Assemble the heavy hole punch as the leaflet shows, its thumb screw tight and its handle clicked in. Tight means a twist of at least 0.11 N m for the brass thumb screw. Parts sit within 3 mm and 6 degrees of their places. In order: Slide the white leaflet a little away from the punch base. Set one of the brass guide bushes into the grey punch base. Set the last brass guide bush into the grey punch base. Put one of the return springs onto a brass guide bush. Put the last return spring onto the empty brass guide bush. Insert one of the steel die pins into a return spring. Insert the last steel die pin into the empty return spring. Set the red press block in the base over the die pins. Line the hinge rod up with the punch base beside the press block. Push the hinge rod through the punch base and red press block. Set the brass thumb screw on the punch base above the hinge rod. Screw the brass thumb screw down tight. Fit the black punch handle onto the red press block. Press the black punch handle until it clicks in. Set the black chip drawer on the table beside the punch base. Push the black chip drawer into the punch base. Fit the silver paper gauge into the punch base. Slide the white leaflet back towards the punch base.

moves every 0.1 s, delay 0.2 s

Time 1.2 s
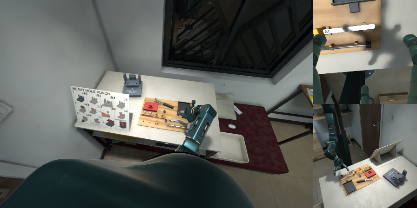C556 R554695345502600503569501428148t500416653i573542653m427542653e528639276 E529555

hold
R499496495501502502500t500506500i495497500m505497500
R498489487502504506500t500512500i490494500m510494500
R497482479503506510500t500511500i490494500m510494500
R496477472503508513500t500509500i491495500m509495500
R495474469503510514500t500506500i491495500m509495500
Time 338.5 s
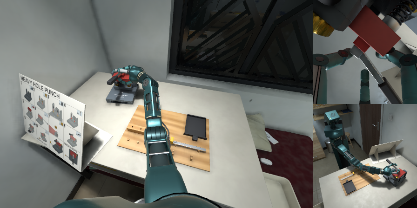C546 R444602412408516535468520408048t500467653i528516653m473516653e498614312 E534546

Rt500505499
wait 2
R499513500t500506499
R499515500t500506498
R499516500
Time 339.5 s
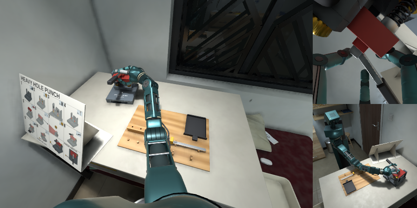C546 R444602412408515536468522408049t500466653i528516653m473516653e498614312 E534546

hold
R499518500t500510497
Rt500511497
Rt500512497
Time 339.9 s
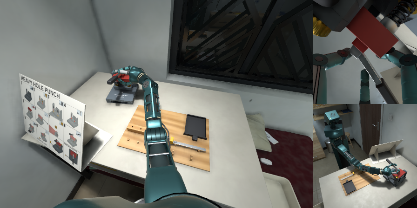C546 R444602411408514536468522408049t500466653i528516653m473516653e498615311 E534546

hold
Rt500512496
R499519500t500513496
R499520500
R499521500t500513496
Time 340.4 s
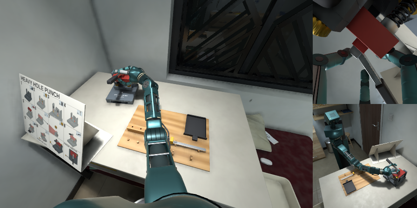C546 R444602411408514536468522408048t500466653i528516653m473516653e498615311 E534546

R499522499t500514496
hold
Rt500515495
R499522500
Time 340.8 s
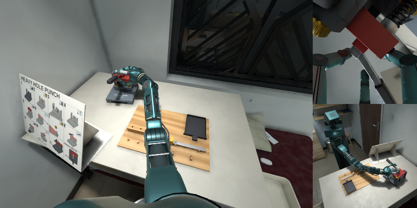C546 R444602411408514536468522408049t500466653i528516653m473516653e498615311 E534546

Rt500516495
hold
Rt500517494
R499521499
R499514500t500518494
R499506501
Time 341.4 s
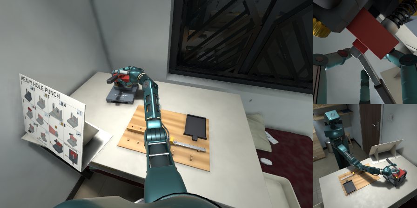C546 R444602412408514536468523408048t500466653i528516653m473516653e498615311 E534546

R499498501t500518494
R499493501
R499493500t500510496
Rt500499500
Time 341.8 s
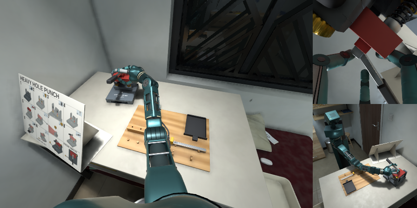C546 R444601411408517535468520407040t500479649i528516653m473516653e498613311 E534546

Rt500488504
Rt500486505
R502500499i498499500m501499500
R511498496
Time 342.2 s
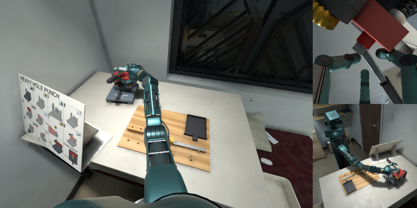C546 R444600411408517535468519407041t500477650i528516653m473516653e498612312 E534546

R522496492
R529494491498500500500
R531491493496501501500
R531486499492502504500
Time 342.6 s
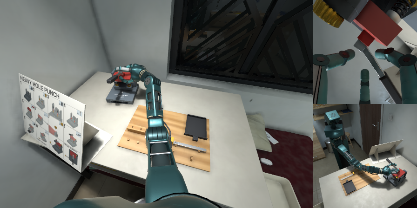C546 R450598409408517535468518407044t500470652i526515652m474515653e503615311 E534546

R529481506487504506500
R529478509485505507500
R529479509485506507500
R530480509485507507500
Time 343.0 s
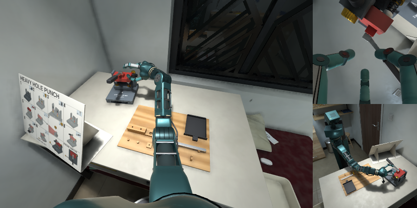C546 R463592410408516537463503407044t500470652i526515652m474515653e509611313 E534546

R530481509486509507500
R531482509487510507500
R531482508487510507500
R531481508487510507500
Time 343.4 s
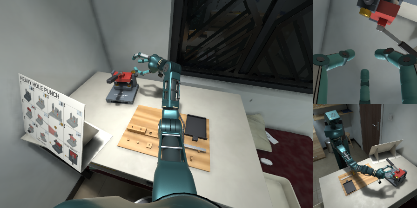C546 R476584414411515544454479414044t500470652i526515652m474515653e514604317 E534546

R532483507488511507500
R532484507489512507500
R532484506490512508500
R532484505491512508500
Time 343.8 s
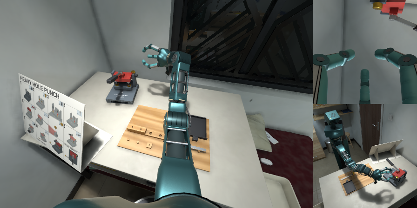C546 R490576417418514555445459428044t500470652i526515652m474515653e520597319 E534546

R531486505491512507500
R525488504492510505500
R519491503494508504500
R510495501
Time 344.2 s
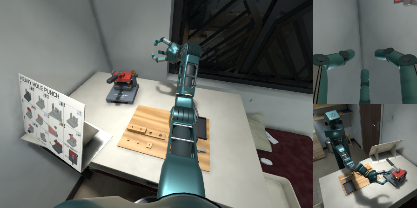C546 R503570420427514567439443444044t500470652i526515652m474515653e524590320 E534546

hold
hold
hold
hold
hold
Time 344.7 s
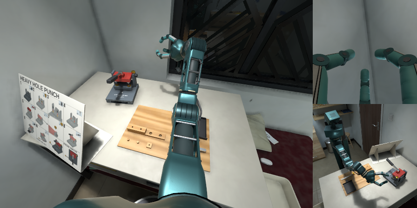C546 R507568420430514570438440450044t500470652i526515652m474515653e525589320 E534546

R499500500
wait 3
R500499500
R500496500
R500493500e500493500
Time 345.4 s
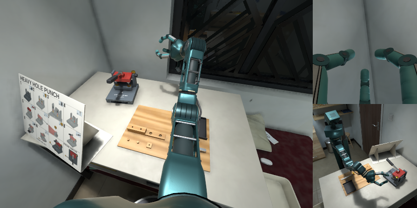C546 R507568420430514570438440450044t500470652i526515652m474515653e525589320 E534546

R500489500e500489500
R500486500e500486499
R500483500e500483500
R500479500e500480500
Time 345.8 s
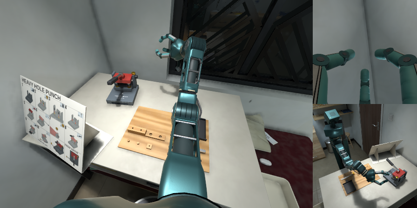C546 R507567420430514570438440450044t500470652i526515652m474515653e525589320 E534546

R500477500e500478501
R500477500e500479500
R500480500e500481500
R500483500e500483500
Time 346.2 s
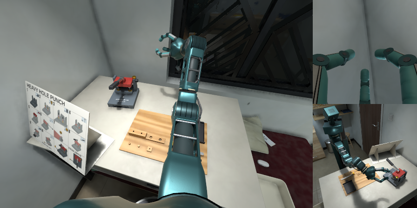C546 R507566420430514570438440450044t500470652i526515652m474515653e525587320 E534546

R500484500e500484499
R500482500e500482499
R500480499e500481500
R500480499e500482500
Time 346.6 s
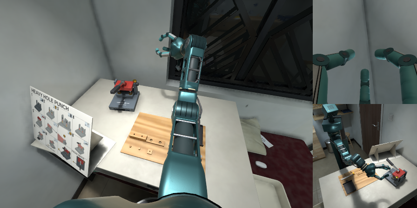C546 R507566420430514570438440450044t500470652i526515652m474515653e525588320 E534546

R500483500e500483500
R500483500e500483500
R500484500e500484500
R500484500e500484500
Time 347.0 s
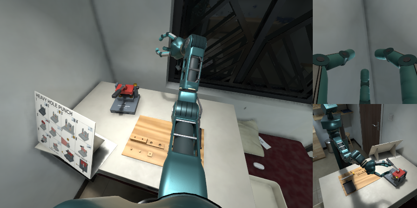C546 R507566420430514570438440450044t500470652i526515652m474515653e525587320 E534546

R500483500e500483500
R500483500e500483500
R500483500e499484499
R500482500e500482500
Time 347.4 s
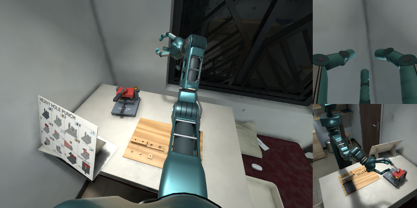C546 R507565420430514570438440450044t500470652i526515652m474515653e525587321 E534546

R500482500e500482500
R500482500e500482500
R500483500e500483499
R500481500e500482499
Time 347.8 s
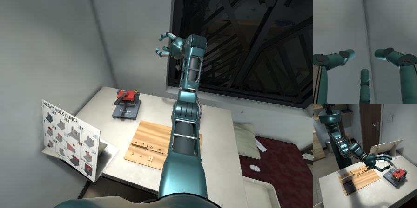C546 R507566420430514570438440450044t500470652i526515652m474515653e525587321 E534546

R500481500e500481500
R500482500e500482500
R500482500e500482500
R500483500e500483500
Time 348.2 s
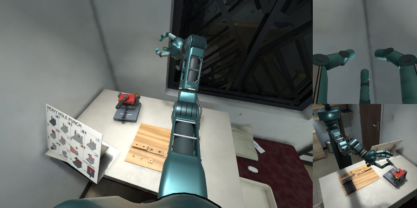C546 R507566420430514570438440450044t500470652i526515652m474515653e525587321 E534546

R501481500e500482500
R501483499e500483500
R500482499e500483499
R500480500e499481500
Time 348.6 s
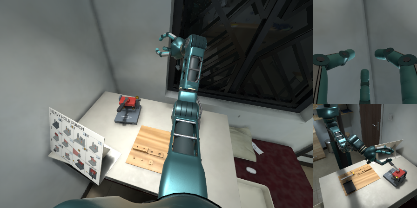C546 R507566420430514570438440450044t500470652i526515652m474515653e525587320 E534546

R500482500e499482500
R500482500e500482500
R500483500e499483500
R500482500e500483500
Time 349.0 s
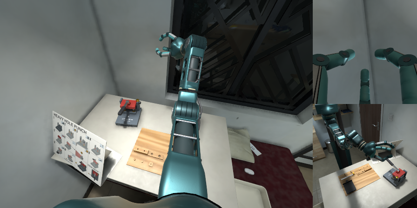C546 R507566420430514570438440450044t500470652i526515652m474515653e525587320 E534546

R500484500e499484500
R500483500e500483500
R500483500e500483500
R500484500e500484500
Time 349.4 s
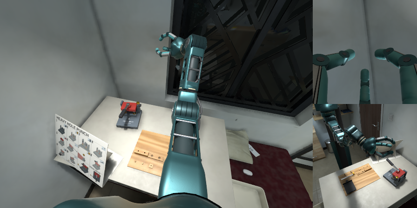C546 R507566420430514570438440450044t500470652i526515652m474515653e525587320 E534546

R500485500e500485499
R500483500e500483499
R500480500e499481499
R500480499e500481500
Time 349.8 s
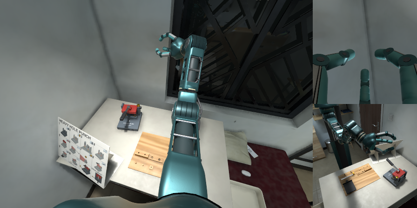C546 R507566420430514570438440450044t500470652i526515652m474515653e525588320 E534546

R500483499e500483500
R500486500e499486499
R500490500e499489499
R500494500e500493499
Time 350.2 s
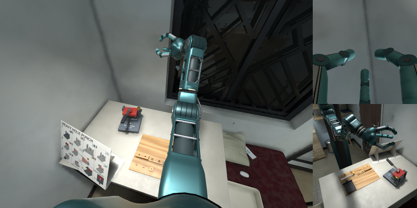C546 R507566420430514570438440450044t500470652i526515652m474515653e525588320 E534546

hold
hold
hold
B500500495
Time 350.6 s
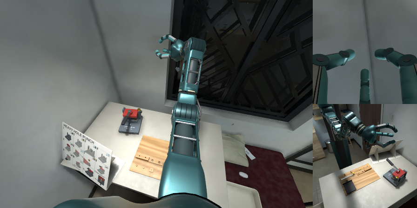C546 R507568420430514570438440450044t500470652i526515652m474515653e525589320 E534546

B500500481
R501499500 B500500462
R503499499 B500500446
R505499499 B500500438
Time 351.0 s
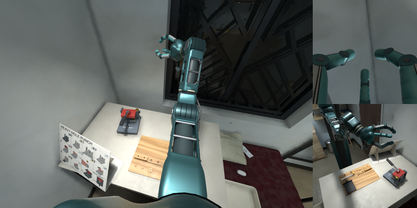C546 R507568420430515570438440450044t500470652i526515652m474515653e526589320 E534546

R504500499500501500500 B500500436
B500500441
R498500499500500500500 B500500451
R497499500 B500500467
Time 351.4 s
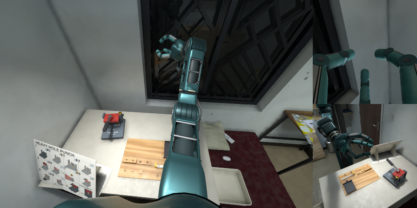C546 R508568420430514570438440450044t500470652i526515652m474515653e524589320 E534546

B500500486
R496500501
hold
hold
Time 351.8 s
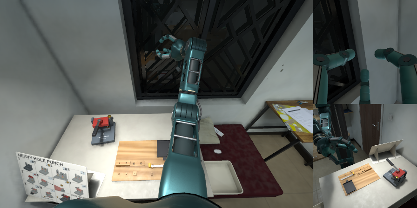C546 R507568420430514570438440450044t500470652i526515652m474515653e525589320 E534546

hold
hold
hold
R502504496497502503500
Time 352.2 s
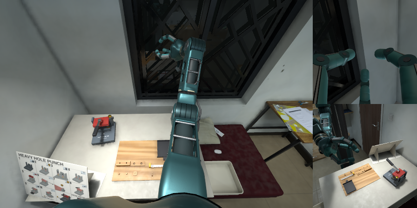C546 R507568420430514570438440450044t500470652i526515652m474515653e525589320 E534546

R504510493493505507500
R506514491490507510500
R508516489488508511500
R509518488487509512500
